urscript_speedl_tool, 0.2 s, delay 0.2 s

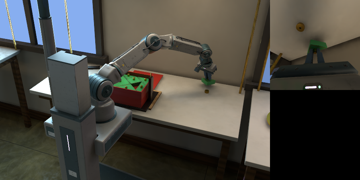R 470 873 1667, 27 92 28, -71 0 70, 13. Base. Camera 939, 0 50 87, 100 0 0

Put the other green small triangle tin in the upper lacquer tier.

speedl(in_tool([0.171, 0.158, -0.183, 0.33, 0.00, 0.73]), a=5)
rq_move(255)
set_base([0.000, 0.000, 0.00])
